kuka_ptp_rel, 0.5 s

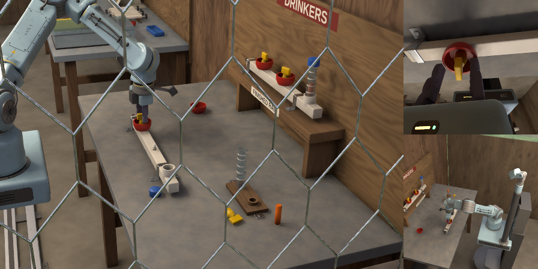R joints -56 54 -69 117 44 69 109, 498 82 87, -1 1 -100, 11 -99 -1, 44. Torso joints 497. Base. Camera 151 -1421 787, 30 84 -44, 94 -33 1

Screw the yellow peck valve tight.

PTP_REL {A1 7.33, A2 -8.26, A3 14.57, A4 -3.37, A5 -8.48, A6 -11.61, A7 -40.91}
